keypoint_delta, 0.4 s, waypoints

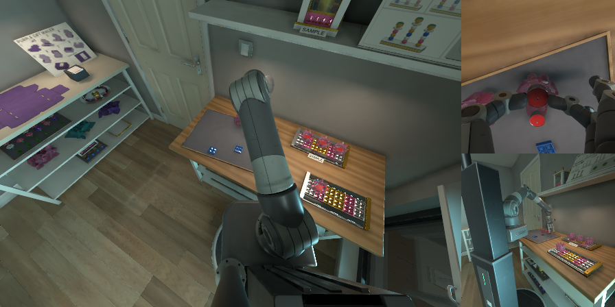R 170 759 705, 0 100 0, 71 0 -70, 29, tips 0 -28 158, 30 95 176, 0 24 160, -30 95 176. Camera 824, 0 85 53, 100 0 0

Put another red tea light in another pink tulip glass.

R500498500503500498497500504t500499500i500500500m500499500r500500500
